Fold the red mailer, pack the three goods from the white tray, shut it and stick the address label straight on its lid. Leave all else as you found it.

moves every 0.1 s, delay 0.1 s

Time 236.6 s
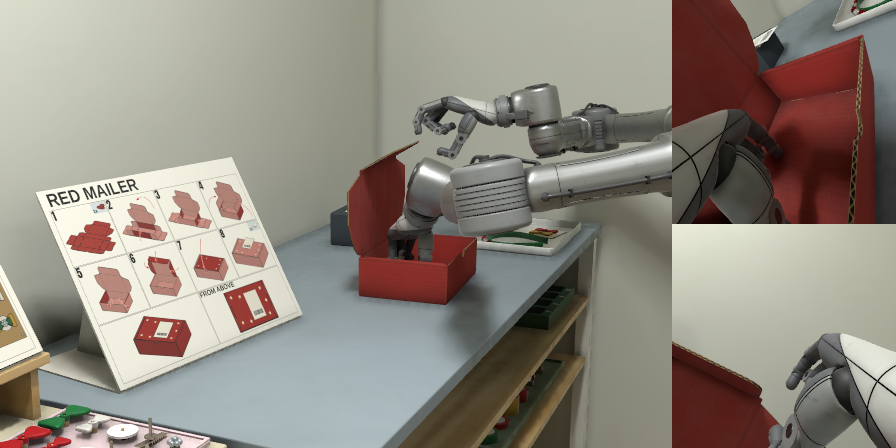C513 R546568737439579496424443531027t515521622i516581623m507547580r489544571e650562799 L533627688501600500535500406050t511494635i517402636m507453580r489457571e551566576

R527509536500497478500i500499500e546457514 L500452498502499500500t500497500i500502500
R528512532503495477500 L500445495502498500500t499509499i500495499
R528516530504493476500 L498453485503494497500t498511499i499493499
R526516530504493475500 L493459474504488494500
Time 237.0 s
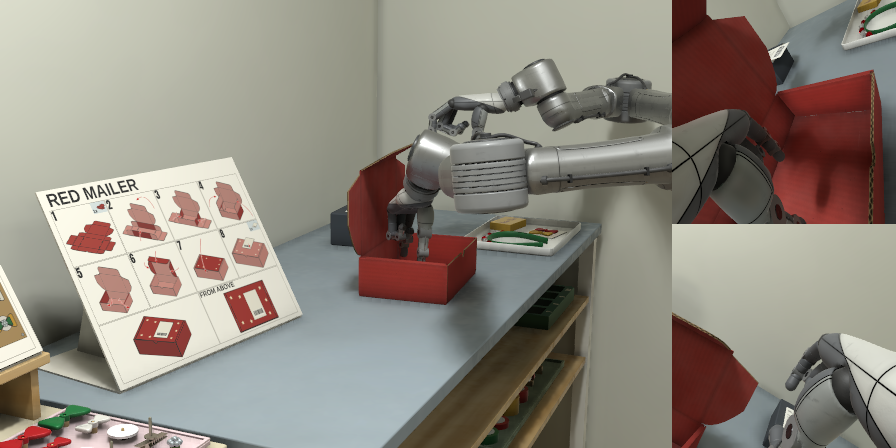C513 R558574751467594495408469525026t515521622i517580623m507547580r489544571e667546803 L532607686502600503539502408052t511495634i517401636m507453580r489457571e551554572

R526517530505493475500 L491467464506482491500
R525516529505493475500 L490471458507479489500t500502500
R518511520503495483500 L490475455508479489500e518487458
L489475455508479489500
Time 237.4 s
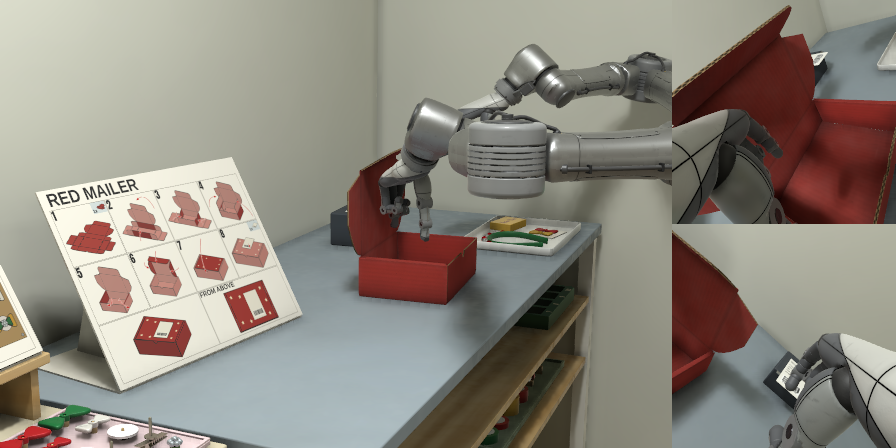C513 R568580763498600499401498515026t515521622i517580623m507547580r489544571e673538802 L528594671513598515563504423058t510500634i516399635m507453580r489457571e557549555

R503501501501500498500 L491475454508479488500
R501499499 L494475452509481486500
L498477450510486484500
R500499499500500500500 L501479449512490482500
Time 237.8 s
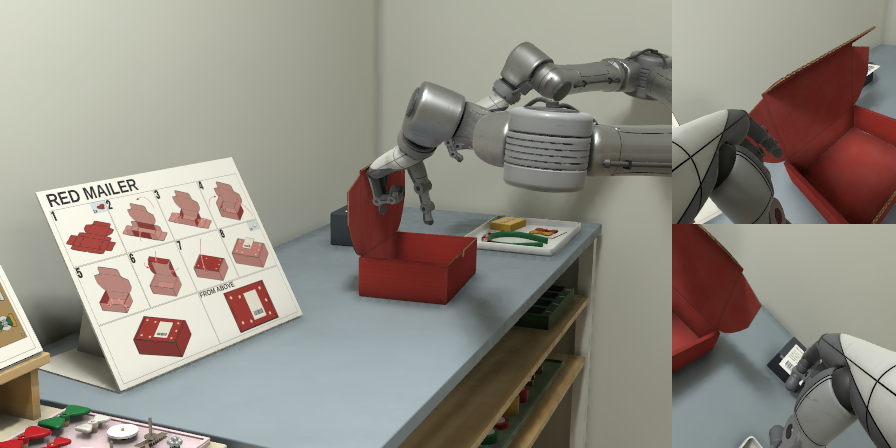C513 R569581763500600500401500515026t515521622i517580623m507547580r489544571e673538802 L526584652525591533582499442058t510500634i516398635m507453580r489457571e569543537

L503480448513492481500
L505481448513493481500
L504486463510496486500
hold
